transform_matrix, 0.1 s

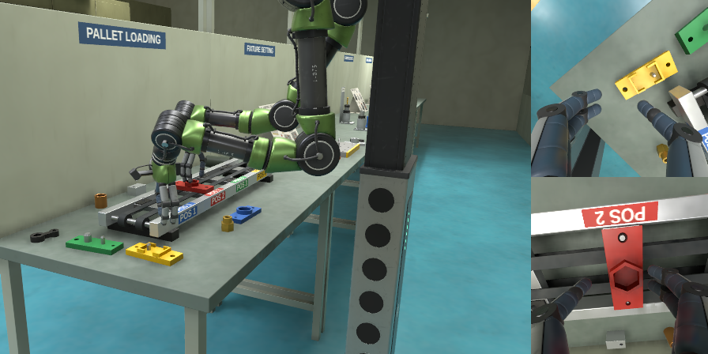R 581 -157 120, 0 2 -100, 0 100 2, 78, tips 0 -48 145, 12 47 147, -12 47 147. L 394 299 139, -2 1 -100, 76 -65 -2, 49, tips 0 34 146, 12 -33 147, -12 -33 147. Base. Camera -255 1230 525, 36 -90 -24, -92 -38 3
right matrix: -1.000 0.004 0.004 0.581 0.004 1.000 0.018 -0.157 -0.004 0.018 -1.000 0.120; gripper: 0.078; thumb: 0.000 -0.048 0.145; index: 0.012 0.047 0.147; middle: -0.012 0.047 0.147
left matrix: 0.654 0.756 -0.020 0.394 0.757 -0.654 0.014 0.299 -0.003 -0.024 -1.000 0.139; gripper: 0.049; thumb: 0.000 0.034 0.146; index: 0.012 -0.033 0.147; middle: -0.012 -0.033 0.147
base: 0.000 0.000 0.000

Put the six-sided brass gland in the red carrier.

right matrix: -0.999 0.045 -0.005 0.552 0.045 0.999 0.020 -0.209 0.006 0.020 -1.000 0.144; gripper: 0.080; thumb: 0.000 -0.050 0.145; index: 0.012 0.048 0.147; middle: -0.012 0.048 0.147
left matrix: 0.701 0.712 -0.024 0.390 0.713 -0.702 0.007 0.230 -0.012 -0.022 -1.000 0.126; gripper: 0.050
